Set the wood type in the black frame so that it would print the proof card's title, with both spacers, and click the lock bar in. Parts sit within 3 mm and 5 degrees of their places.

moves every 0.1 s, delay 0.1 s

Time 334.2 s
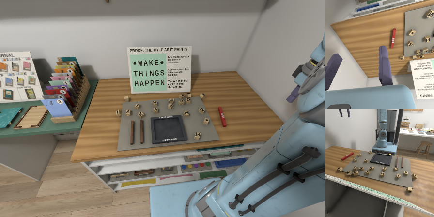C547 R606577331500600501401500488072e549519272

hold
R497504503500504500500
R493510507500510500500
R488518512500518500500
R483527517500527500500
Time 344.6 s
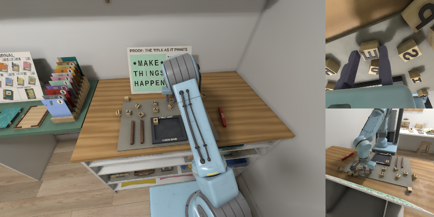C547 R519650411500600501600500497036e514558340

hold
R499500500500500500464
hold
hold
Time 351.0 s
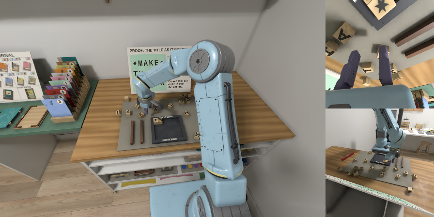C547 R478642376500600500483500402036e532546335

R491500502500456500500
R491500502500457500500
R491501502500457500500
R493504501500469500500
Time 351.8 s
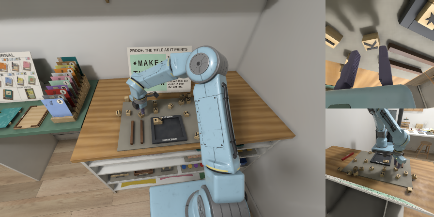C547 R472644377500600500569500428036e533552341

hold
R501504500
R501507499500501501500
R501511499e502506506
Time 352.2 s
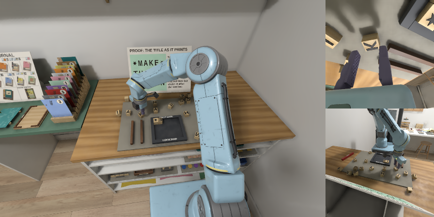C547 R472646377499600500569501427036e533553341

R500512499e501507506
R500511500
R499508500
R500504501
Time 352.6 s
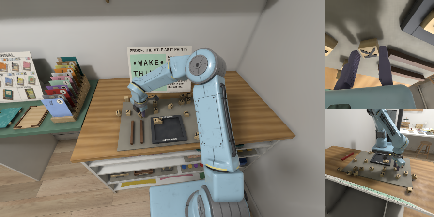C547 R472650377499600500568501427036e533555343

R499501501
R499500501
R500500501500500500464
hold
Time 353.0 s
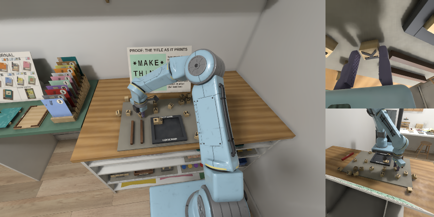C547 R472651377499600500568501427034e533556344

hold
hold
hold
hold
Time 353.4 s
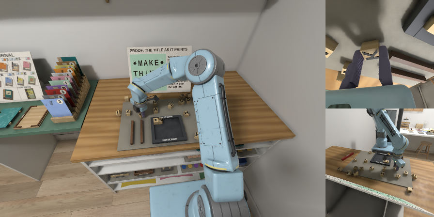C547 R472651377499600500568501427029e533556343

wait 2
R500494500
R500487499500501500500
R501477499500505500500
R503471500500510500500
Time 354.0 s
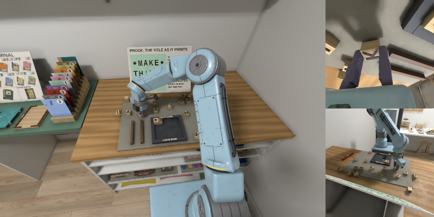C547 R472647377499600500567501426029e533553341

R507477499500523500500
R510489498500536500500
R511496498499542500500
R512499498499542500500
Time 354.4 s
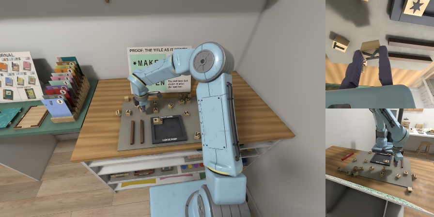C547 R476638376499600501531501405029e534546335

R512500498500542499500e500492491
R512500498500542500500e500492491
R512500498500542500500e498491490
R512500498500543500500
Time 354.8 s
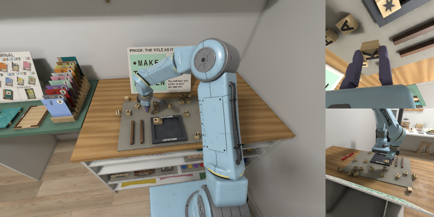C547 R481638376499600500467500406029e534542331

R512500498500543500500
R513500498500543500500
R512500498499543500500
R511500498499542500500
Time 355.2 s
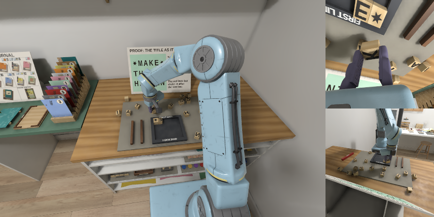C547 R487638375499600501416500446029e532539326

R512500498500543500500
R512500498500542500500
R513500498500543500500
R512500498500543500500
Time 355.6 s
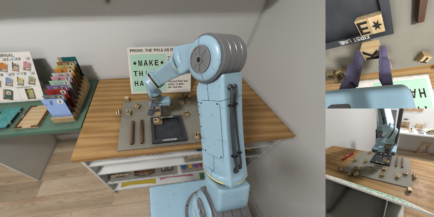C547 R492638374499600501400499509029e529536321

R512500497499543500500
R512500498499542500500
R512500498500542500500
R512501498500542500500
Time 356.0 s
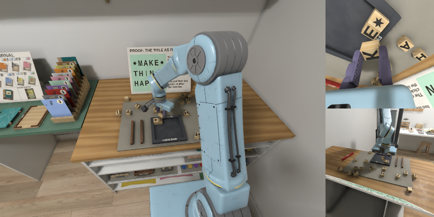C547 R497638373499600500427499568029e527534317

R512501498500542500500e498498495
R511502499500539500500
R508506499499528500500
R504509499499516500500
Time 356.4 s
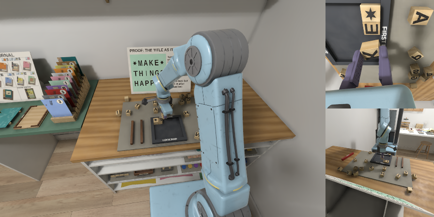C547 R502639372499600501479499598029e526534316

R502507500500507500500
hold
hold
hold
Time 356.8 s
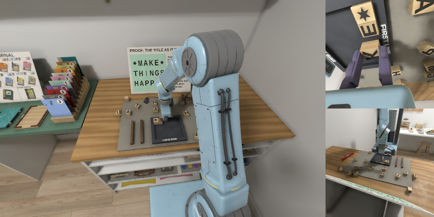C547 R503641372499600500489500599029e525534317

R500505500
R500511500
R498514501
R497514501
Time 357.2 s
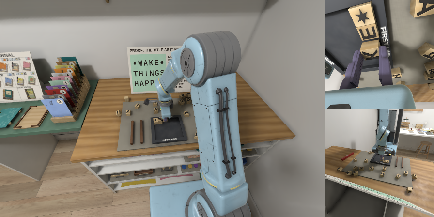C547 R503645372499600500488500599029e524536319

R497512501
R498508501
R499504501
R499501501500500500510
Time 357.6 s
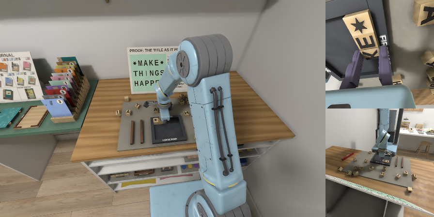C547 R502649373500600500488500599029e522538321

R499500501501500500507
hold
hold
hold
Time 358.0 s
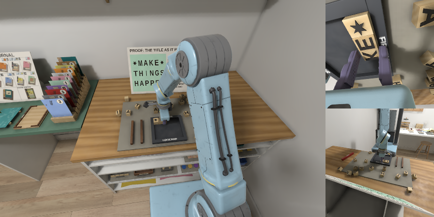C547 R502649373500600501488499599036e522538321

hold
R500494500
R499488503
R493485513
R485486525499501500500
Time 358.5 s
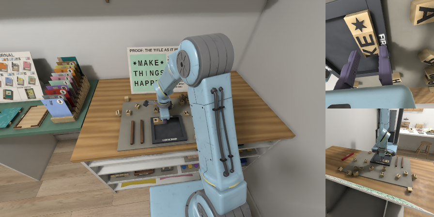C547 R501645374500600501488499599036e522537320

R477492537
R474499543500501500500
R479505534
R488507519
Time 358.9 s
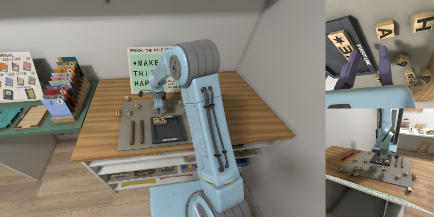C547 R492643390500600500490500599036e517545329

R495504508
hold
hold
hold
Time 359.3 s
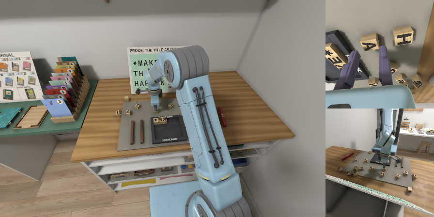C547 R489644394500600500490500599036e516547331

hold
R500507499
R500513499
R500514500
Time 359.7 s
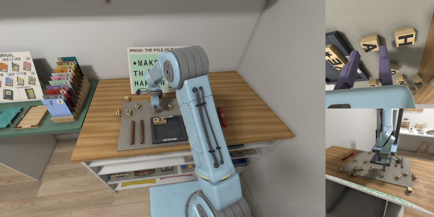C547 R490647393500600500490500599036e515548332

R500511500
R500507499
R500503498
hold
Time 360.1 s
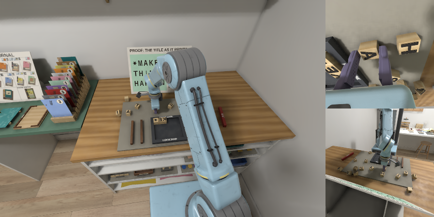C547 R490651393500600500490500599036e515550333

hold
R500500500501500500464
hold
R500500500500500500500
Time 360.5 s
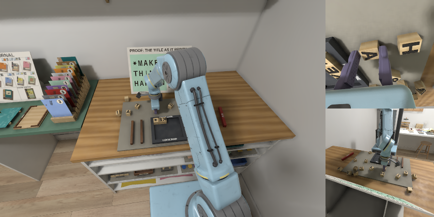C547 R490651393500600501490499599030e515549333

hold
hold
hold
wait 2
R500494500
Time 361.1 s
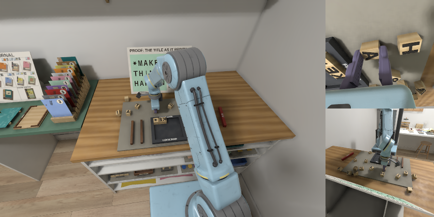C547 R490651393500600501490499599029e515549333

R501487499
R503477498e508489491
R507472494e512484487
R520477479
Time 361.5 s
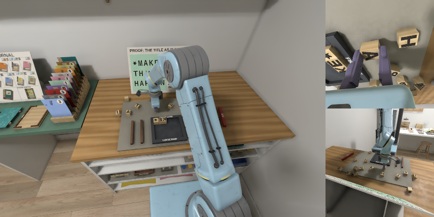C547 R491643392500600501490499599029e518544328

R533488465500499500500
R538496461
R535501465
R524506476
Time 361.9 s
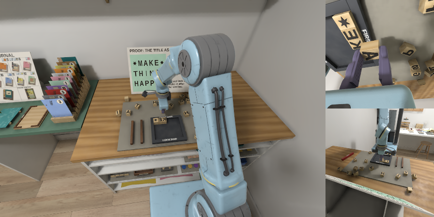C547 R504639378499600502489498599029e526534317

R512509488
R504507496
R501502499499500500500
hold
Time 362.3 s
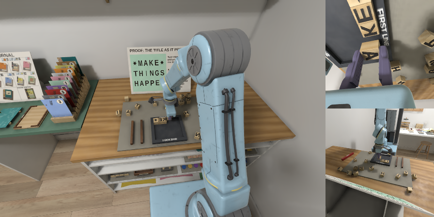C547 R509641373500600501489499599029e528533316

hold
R500504500
R500507501
R499511501500499499500
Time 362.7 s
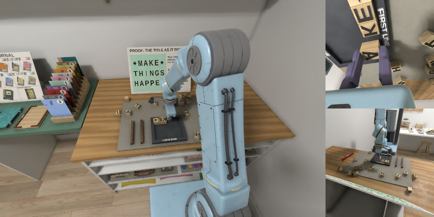C547 R509643373499600500489500599029e527534318

R498513501
R497512501
R497510502
R498507502
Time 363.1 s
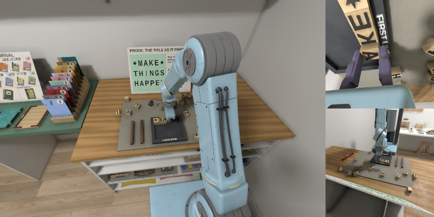C547 R508648373500600500488500599029e525537321

R498505502
R498503502501500500500
R499501502501500500510
R499501502501500500507
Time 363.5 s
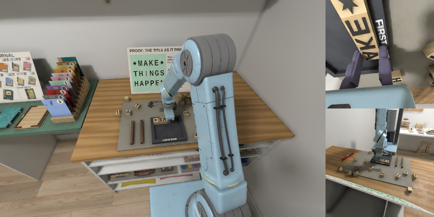C547 R508649374501600500488500599029e525538322

hold
hold
hold
hold
R500493500
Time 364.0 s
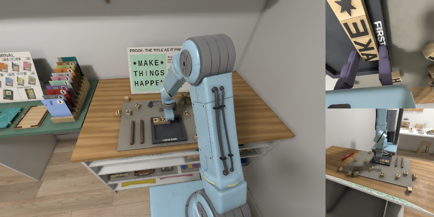C547 R508650374501600501488499599036e525538322

R501486501
R505480506500499501500
R513479514499499503500
R527486525498498506500
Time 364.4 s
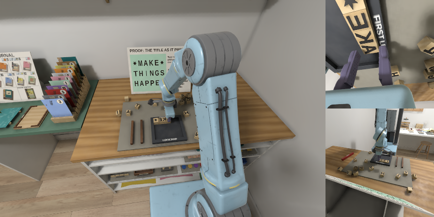C547 R509643376500600501487499599036e528535319

R540495535497497508500
R546501540497496509500
R547502541498496510500e542521528
R547502540498496510500e543524528
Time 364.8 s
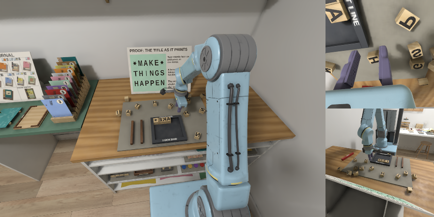C547 R527641391488599496482501598036e544542330

R548502541498496510500
R546502540499496510500
R545502539499496510500
R544501537499497509500
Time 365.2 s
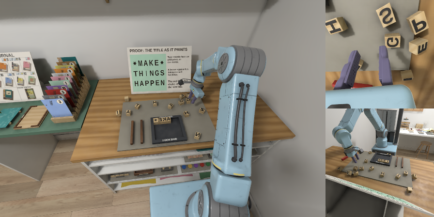C547 R548641409473596492476501597036e561556343

R540502534499497508500
R532502529500497507500
R526503524500498506500
R521503520500499505500
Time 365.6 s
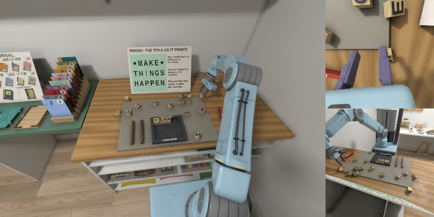C547 R564642423462592489471499596036e571575352

R518505518500499504500
R510510511500499502500
R500513504500499501500
R497508501
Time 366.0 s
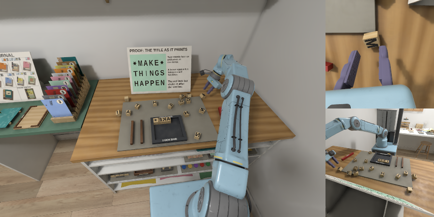C547 R571645429458590488469498595036e574587357

R498503501
hold
hold
R501500499499501502500
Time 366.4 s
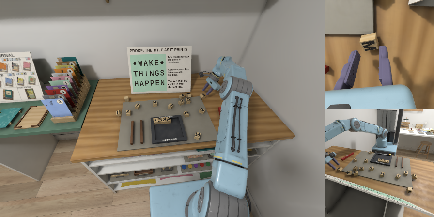C547 R570646429457590488469498595036e573587357

R502500499498501503500
hold
hold
hold
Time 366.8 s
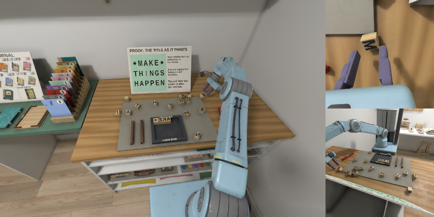C547 R570647429455588487470499595036e574589357

hold
R497506499
R494511497501500501500
R493512497
